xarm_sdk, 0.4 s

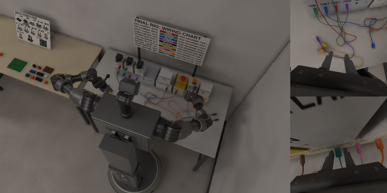R 642 -296 73, 50 0 -87, -1 -100 0, 30. L 392 342 208, 34 -16 -93, -42 -91 0, 36. Base. Camera -403 -300 1874, 44 18 -88, 36 -93 -1
right.set_servo_cartesian([641.7, -296.0, 73.2, -179.7, -29.9, -0.6])
right.set_gripper_position(231)
left.set_servo_cartesian([391.9, 341.8, 208.4, 180.0, -21.9, -25.0])
left.set_gripper_position(276)
base.move(0.0, 0.0, 0.0)

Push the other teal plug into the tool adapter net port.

right.set_servo_cartesian([628.7, -292.8, 86.9, -179.7, -30.0, 0.4])
left.set_servo_cartesian([391.7, 341.6, 208.4, 180.0, -21.9, -25.0])
